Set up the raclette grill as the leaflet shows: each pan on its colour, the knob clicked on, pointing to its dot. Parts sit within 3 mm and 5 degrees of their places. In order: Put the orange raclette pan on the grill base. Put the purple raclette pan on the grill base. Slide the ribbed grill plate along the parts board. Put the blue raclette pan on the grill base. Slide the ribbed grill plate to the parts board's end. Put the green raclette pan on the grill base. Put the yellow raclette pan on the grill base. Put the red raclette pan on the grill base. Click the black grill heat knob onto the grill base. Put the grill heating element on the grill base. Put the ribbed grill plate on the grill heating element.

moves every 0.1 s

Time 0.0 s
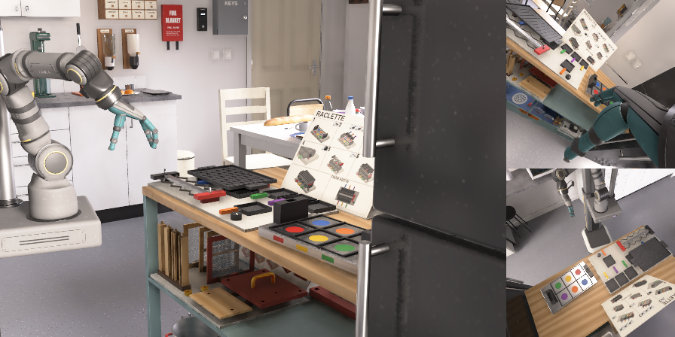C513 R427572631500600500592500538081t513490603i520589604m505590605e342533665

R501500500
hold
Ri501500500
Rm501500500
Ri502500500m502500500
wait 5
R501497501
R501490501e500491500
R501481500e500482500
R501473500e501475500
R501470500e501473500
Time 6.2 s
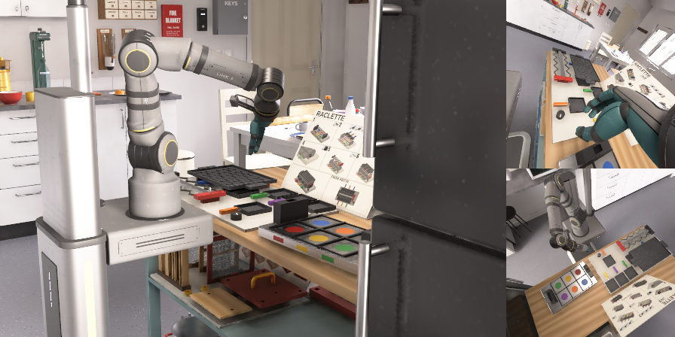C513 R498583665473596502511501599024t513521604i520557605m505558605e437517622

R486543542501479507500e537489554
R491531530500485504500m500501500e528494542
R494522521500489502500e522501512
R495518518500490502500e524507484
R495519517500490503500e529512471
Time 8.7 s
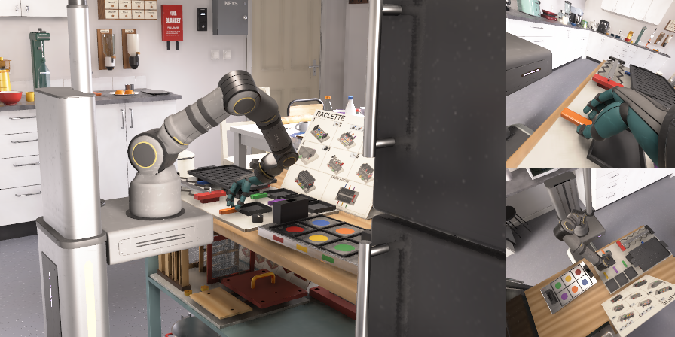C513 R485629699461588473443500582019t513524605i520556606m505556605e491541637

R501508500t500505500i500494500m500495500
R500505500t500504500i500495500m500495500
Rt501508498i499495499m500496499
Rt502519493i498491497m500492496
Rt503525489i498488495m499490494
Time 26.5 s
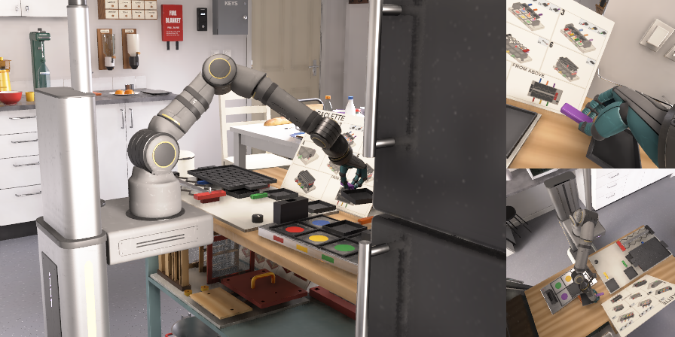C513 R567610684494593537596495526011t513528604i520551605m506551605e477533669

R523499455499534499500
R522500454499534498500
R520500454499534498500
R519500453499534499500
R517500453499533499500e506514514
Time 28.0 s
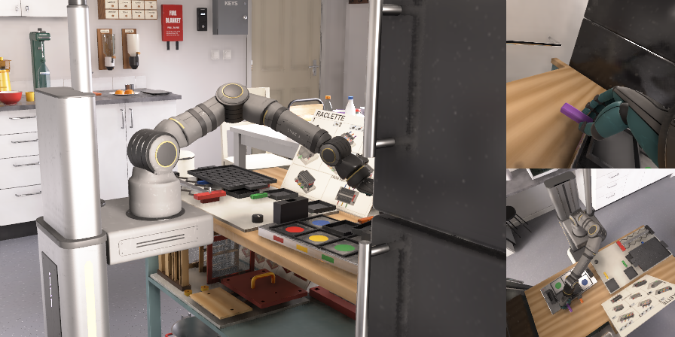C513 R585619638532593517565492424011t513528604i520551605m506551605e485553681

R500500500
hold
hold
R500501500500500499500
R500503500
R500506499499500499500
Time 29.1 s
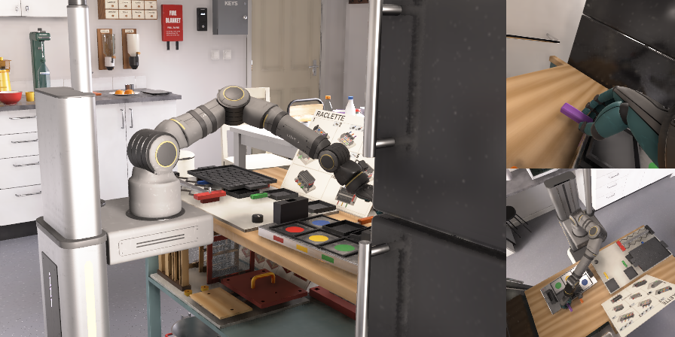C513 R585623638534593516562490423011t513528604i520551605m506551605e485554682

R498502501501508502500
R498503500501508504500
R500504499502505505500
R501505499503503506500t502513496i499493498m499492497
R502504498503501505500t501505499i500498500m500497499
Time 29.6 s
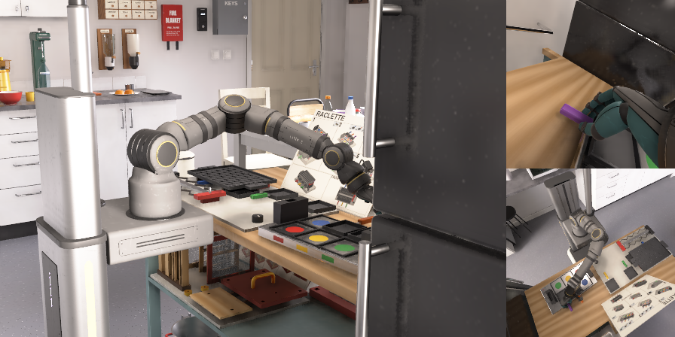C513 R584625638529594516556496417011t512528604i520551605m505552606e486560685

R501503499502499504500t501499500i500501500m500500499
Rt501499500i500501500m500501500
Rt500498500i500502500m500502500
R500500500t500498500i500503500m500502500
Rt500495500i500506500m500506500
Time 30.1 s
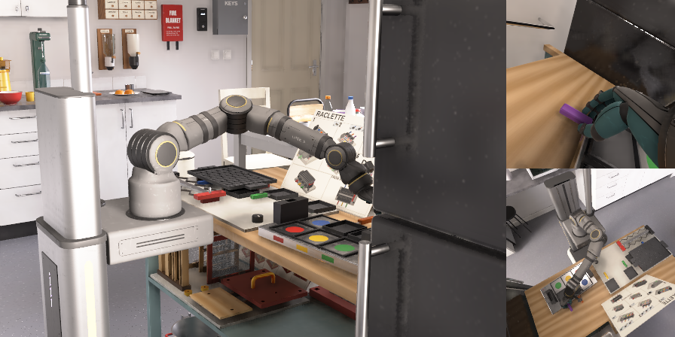C513 R585625638527595517557499418017t512524604i521554605m506554606e487561683

hold
hold
Rt500498500
R500496500i499501500
R500490501
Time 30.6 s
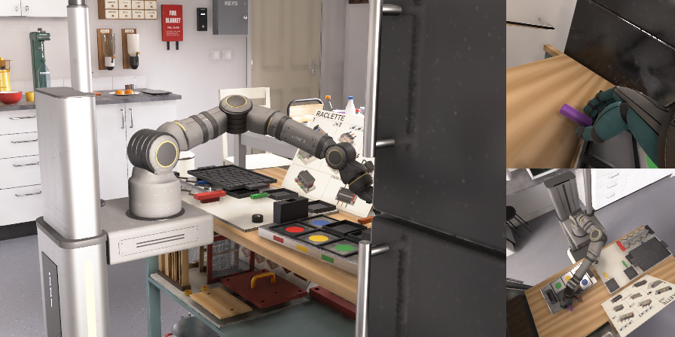C513 R585625638527595517557499418026t512520604i520559605m506559606e487561683

R496482507500497501500
R490473517499494501500e485483510
R481471532498488502500t500494500i500505500m500505499e475475516
R473477548498483503500t500489500i500511500m500511499e465470520
R466486558497479504500t500484500i500516500m500515500e459467519
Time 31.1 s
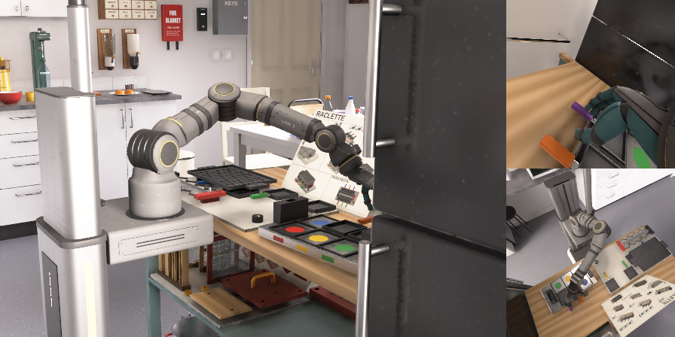C513 R577615650522596518569498427040t512513604i520566606m506566605e479553688

R462493564497477504500t500482500i500518500m500517500e456468516
R460498566497476504500t500481499i500518499m500518500e455471513
R459500567496476504500t501486499i500510500m500514500
R459500567496475504500i500505500
R459500567496475504500i500502500
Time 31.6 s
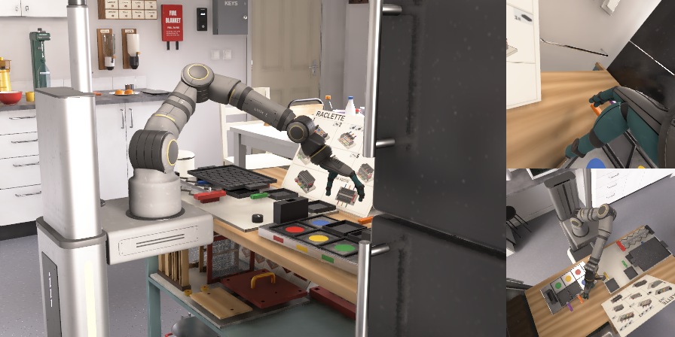C513 R559614678511598518590499456081t513492604i520586605m506587605e460541693

R458500566496475503500t500499500
R458500565496476502500e460487502
R457500565496476502500i500501500
R457500565495476502500
R457500565495475502500
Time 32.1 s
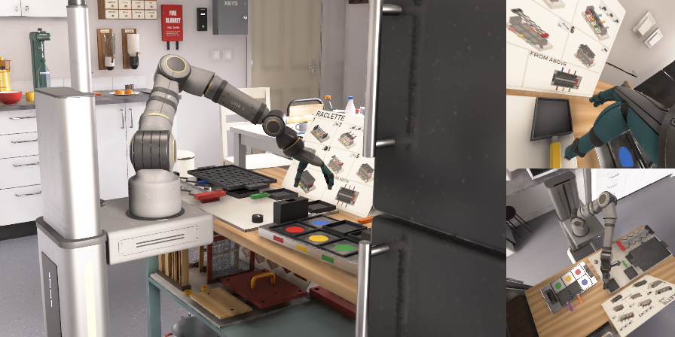C513 R540614705502599514600499490081t513491604i520587605m506588605e443535693

R456500565495475501500
R456499565496476501500
R456499564495476500500e472503502
R455499564495476500500e474505503
R455500563495475500500e477506503
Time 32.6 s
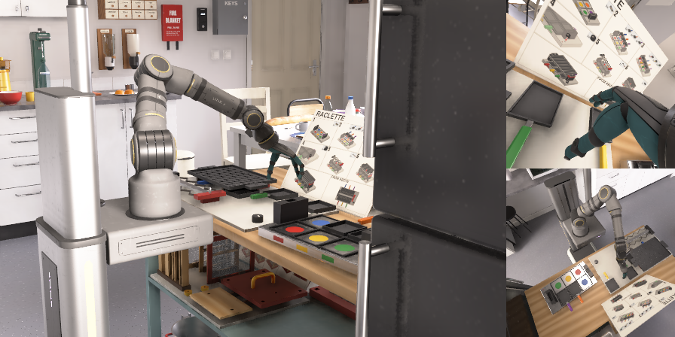C513 R520614732499600506597500526081t513491604i520587605m506588605e431535693

R456502561496476499500
R458505558496477499500
R464511550497481499500
R471518540498484499500
R481519527499489500500
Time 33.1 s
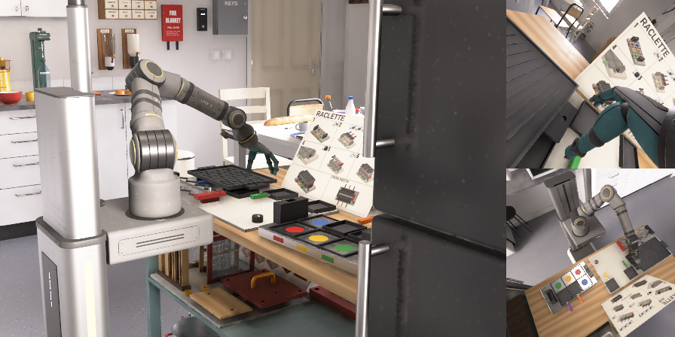C513 R503618753500600500585500553081t513491604i520587605m506588605e425538695

R489515516500493500500
R494509508500497500500
hold
hold
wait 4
R502499498
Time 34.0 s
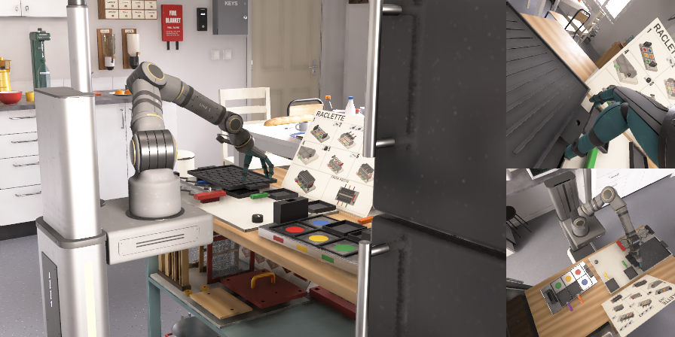C513 R501622756500600500583500556081t513491604i520587605m506588605e425540696

hold
hold
hold
hold
R501503500
R501506500
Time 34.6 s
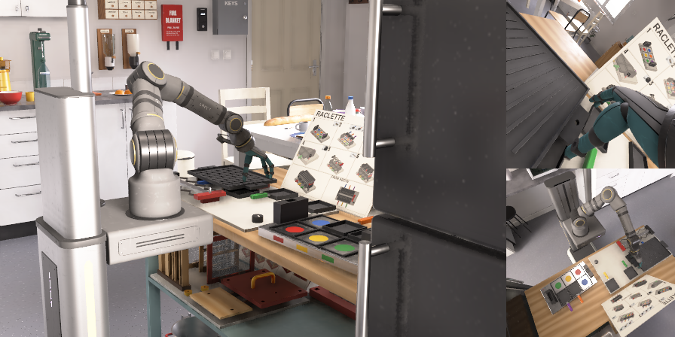C513 R501622756500600500583500556081t513491604i520587605m506588605e426540696

R501510500
R501512499t500506501i500497501m500498500
R501512499t500508501i500495501m500496500
R501510499m500496500
R501507500t500505500i500497500m500495500
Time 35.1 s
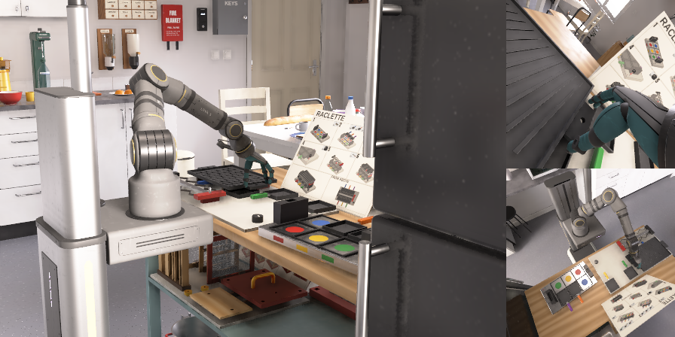C513 R501626756500600500583500556073t513498605i520583606m506585605e427541697

R500504499t500504500i500497499m500495500
Rt500499500m500495500
R501501499t500499500i500497500m500495500
Ri500495500m500495500
Ri500494500m500501500
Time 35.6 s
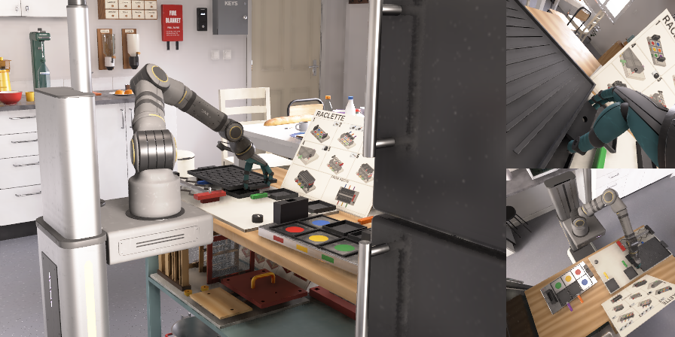C513 R501628756500600500583500556069t513498604i520579605m506579605e427541698

Rt500502500i501500500m500499500
Rt500512501i500497501m500495500
Rt500522500i499492501m500490499
Rt501528499i499487500m500487498
R503499497t501526499
R505498493t501527499i499487500m499487499
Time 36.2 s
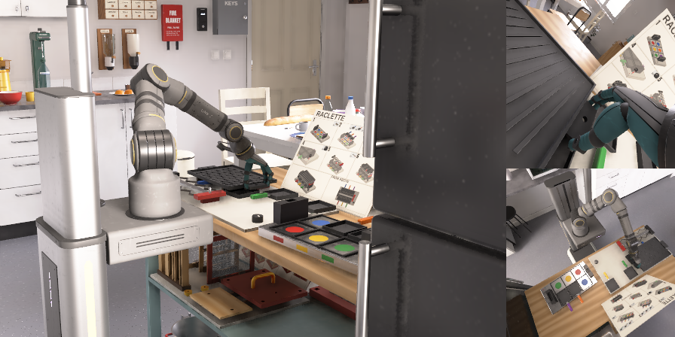C513 R501628756500600500583500556065t513500605i520577605m506577605e428541698

R510497485e507492495
R515497478
R520498470
R523498465
R526498460
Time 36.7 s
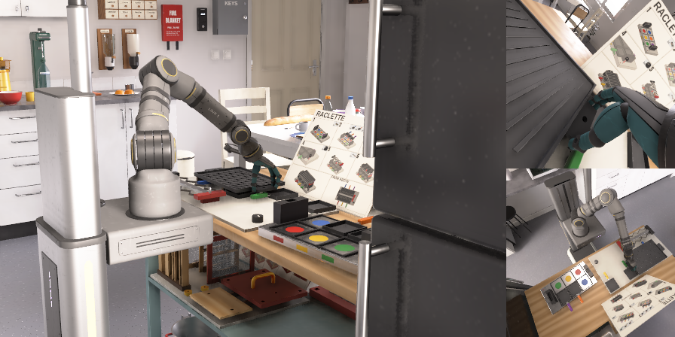C513 R508627746500600500583500556064t513500605i520577605m505577605e434535694

R527498459
R527499458
R527499458
R527498458
R527498459
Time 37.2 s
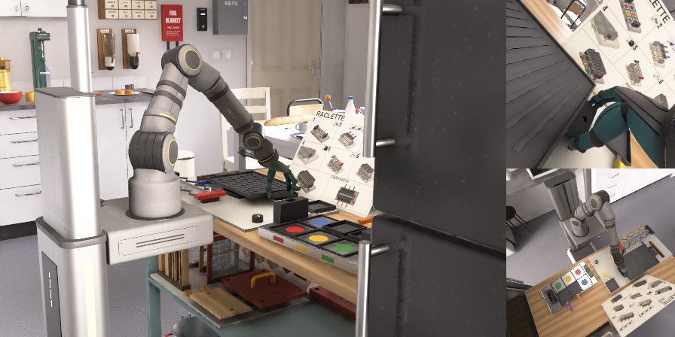C513 R520627729500600500583500556064t514501605i520577605m505577605e452527682

R525498462
R522498466t499526498m500487498
R518498473
R513498480
R508499487
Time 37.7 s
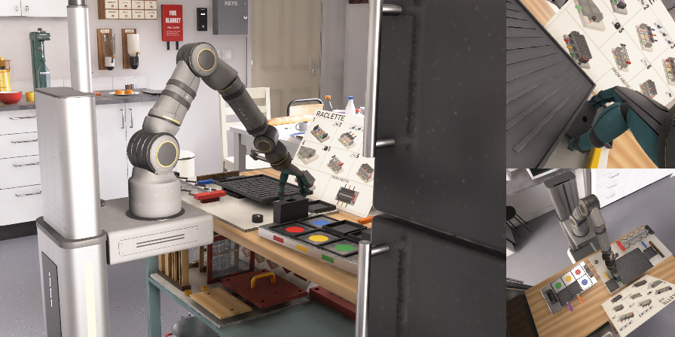C513 R528627717500600500583500556064t513500605i520577605m505577605e463524670

R505500492
R502502496
R501504498
R501505499
R500504499t499520499i500490500m500490499
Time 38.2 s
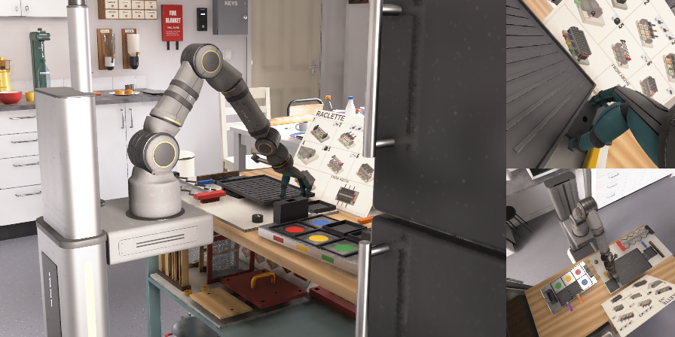C513 R529629716500600500583500556064t513500605i520577605m505577605e466524667

Rt500507500i500497500m500497500
Rt500499500i500501500m500501500
Rt500499500i500501500m500501500
Rt500498500i500502500m500502500
Rt500498500i500502500m500502500
Rt500495500i500506500m500506500
R501500500t500496500
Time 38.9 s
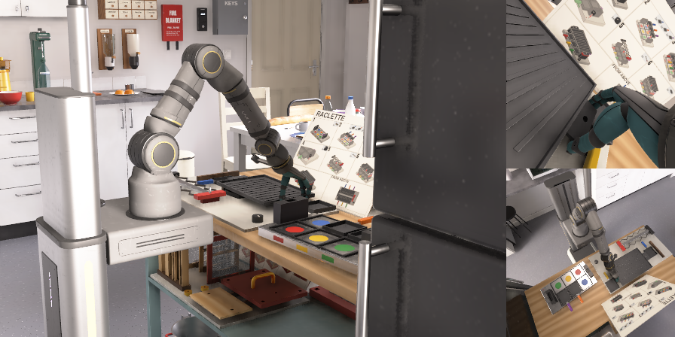C513 R529629716500600500583500556074t513496604i520582605m505581605e467524666

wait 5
R500500500
hold
hold
hold
R499493500500499500500
R498485503500498500500
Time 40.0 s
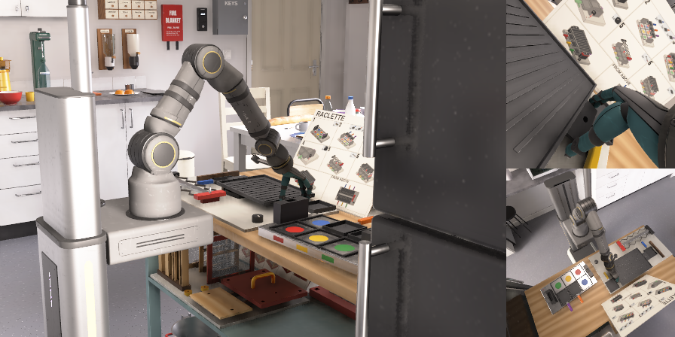C513 R529629716500600500582500557080t513493604i520585605m505585605e467524667

R491474513501493501500
R483468527502487502500t500504500i500496500m500497500
R472470542503480503500t500510500i500491500m500492500
R463478553504474504500t499513500i500488500m500488500
R457488559505469506500t499512500i500488500m500488500
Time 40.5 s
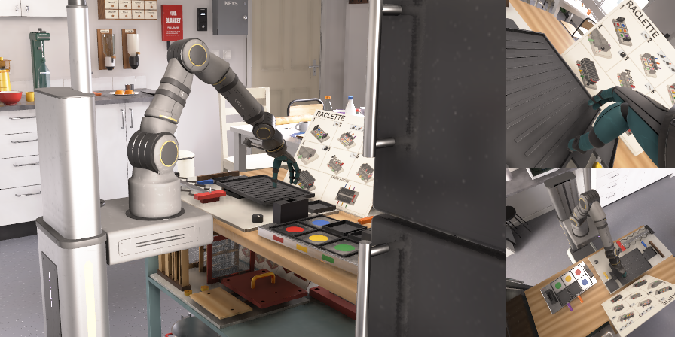C513 R520618728497600503569500573063t513502604i520577605m505578605e457521670

R453494561505467506500t500513500i500488500m500488500
R451498560504466507500t500514500i500488500m500488500e507510516
R450499558504467507500t500511500i500489500m500488500
R449500556503467508500t500506499i500498499m500498499
R449500553503467508500t500499500i500499500m500499500
